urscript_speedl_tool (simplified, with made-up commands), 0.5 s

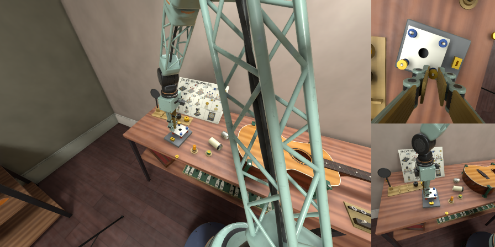R -85 568 599, 0 100 0, -42 0 -91, 18. Base. Head -5 42. Camera 653, 0 67 74, 100 0 0

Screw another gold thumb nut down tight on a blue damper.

speedl(in_tool([0.000, 0.000, 0.000, 0.00, 0.00, 0.00]), a=5)
rq_move(205)
set_base([0.000, 0.000, 0.000])
set_head([0.00, 0.00])
